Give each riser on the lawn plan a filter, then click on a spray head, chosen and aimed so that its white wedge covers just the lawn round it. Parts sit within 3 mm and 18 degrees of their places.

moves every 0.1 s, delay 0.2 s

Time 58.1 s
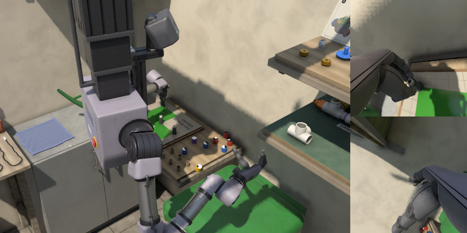C535 R577753556498479598598519506096t515488623i526605624m505606625r484606622l460602603e485785470 L488821769500600500470500404025t515472624i522436625m505428628r488458558l473461553e437764676

L501497450500506500500m500508498
L501498446499508499500
L502498444499510499500r500500501
L502499443499510500500
L502500443499510500500
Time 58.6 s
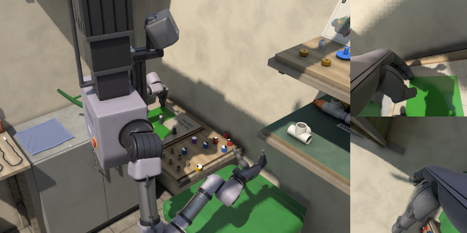C535 R577753556498479598598519506096t515488623i526605624m505606625r484606622l460602603e485785469 L488817748500600501462501407026t515473624i522433626m505433625r489460565l473462559e412763673

L501500446499509500500
L501499446499510500500
L501500445498510500500
L502500444499510500500
L502501445499509500500
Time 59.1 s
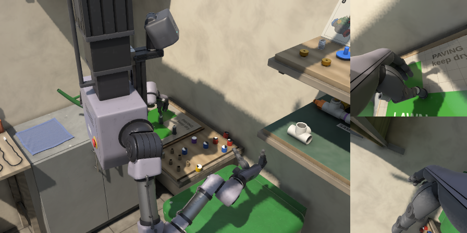C535 R577753556498479598598519506096t515488623i526605624m505606625r484606622l460602603e485785470 L489816722500600501448501414026t515473624i522433626m505433625r489460566l473462559e400760670

L502501444499509500500
L501501446499509500500
L502501445499510500500
L502502446499509500500
L502503445499509500500
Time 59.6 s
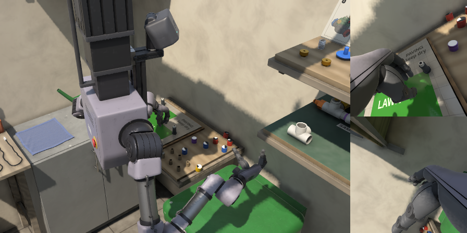C535 R577753556498479598598519506096t515488623i526605624m505606625r484606622l460602603e485785470 L489816693500600501435500424026t515473624i522433626m505433625r489460566l473462559e393768655

L501503446500509500500
L501504449500508500500
L502504453499506500500
L501504462499504500500
L501504471
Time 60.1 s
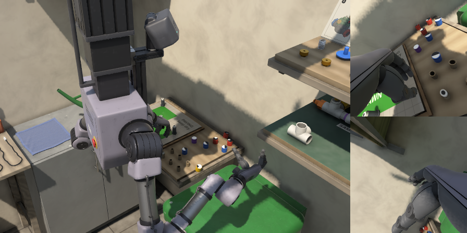C535 R577753556498479598598519506096t515488623i526605624m505606625r484606622l460602603e485785470 L490818662500600501423501436026t515473624i522433626m505433625r489460566l473462559e400786609

L500504485
hold
L500500500
hold
L500501500
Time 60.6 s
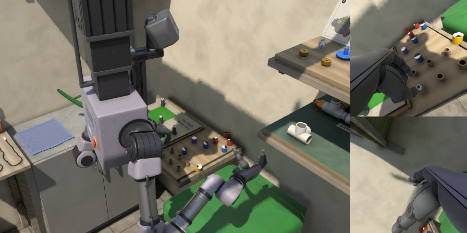C535 R577753556498479598598519506096t515488623i526605624m505606625r484606622l460602603e485785470 L490819652500600500421500438026t515473624i522433626m505433625r489460566l473462559e404787594

L500509500
L500518500
L500524500
L500524500i500503500m500501500
L500519500t500497501i500504500m500504500
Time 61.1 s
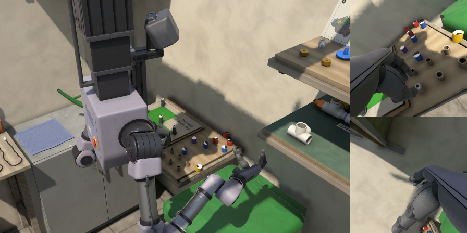C535 R577753556498479598598519506096t515488623i526605624m505606625r484606622l460602603e485785470 L490824652500600500421500438026t515473624i522433626m505433625r489460566l473462559e403786594

L500514500t500497499i500503499m500502499
L500507500t501500500m500501500
Lt500499500m500501500
Lt500497500i500502500
L500500500t500501500i500499500
